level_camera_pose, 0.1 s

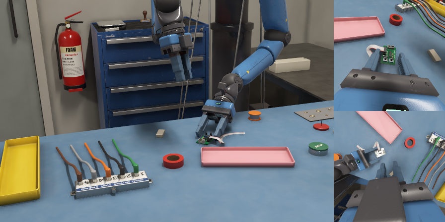R 39 313 1165, 19 95 -26, -67 -7 -74, 22. L 112 507 1183, -44 50 -75, -86 0 51, 51. Camera 525, -1 34 94, 100 3 0
R510578541519595474433493426022 L528627546456550425414500551051

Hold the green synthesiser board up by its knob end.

L528627546456550425414500551011
